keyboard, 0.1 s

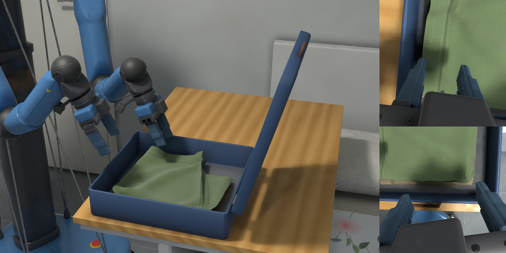R -221 705 1288, 42 91 1, -12 6 -99, 90. L -82 778 1436, 38 92 -14, -34 0 -94, 45. Base. Camera 886, 0 46 89, 100 1 0

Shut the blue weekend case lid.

L> r9 w1 e1 z25
